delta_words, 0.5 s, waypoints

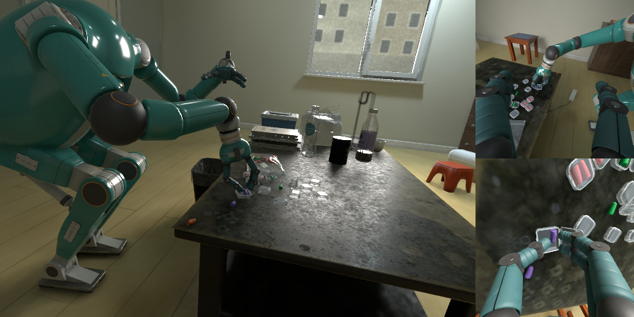R 43 306 731, 33 94 8, 92 -34 22, 12, tips 0 -15 146, 12 14 147, -12 14 147. L -50 11 1029, 1 24 -97, -100 -4 -2, 126, tips 0 75 145, 12 -74 147, -12 -74 147. Camera 337, 2 29 96, 100 -7 0

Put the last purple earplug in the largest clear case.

R left 4 up 12 near 5 cw 2 tipleft 1 open 10t500495500i500505500m500505500
